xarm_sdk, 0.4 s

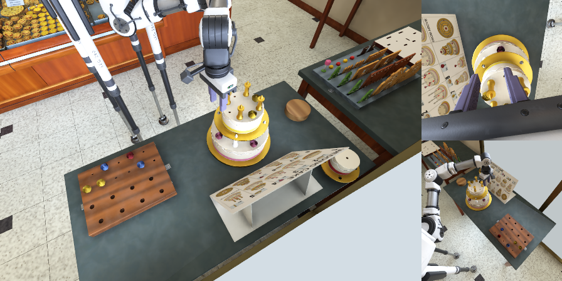R 787 -12 350, 1 2 -100, -99 12 0, 40. Base. Camera 1110 -323 825, -42 35 -84, 68 73 -3
arm.set_servo_cartesian([786.9, -12.4, 349.7, -179.8, 1.4, -96.9])
arm.set_gripper_position(308)
base.move(0.0, 0.0, 0.0)

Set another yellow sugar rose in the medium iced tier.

arm.set_servo_cartesian([743.3, -99.1, 300.3, -179.9, 1.2, -96.9])
base.move(-0.1, 0.0, 0.0)
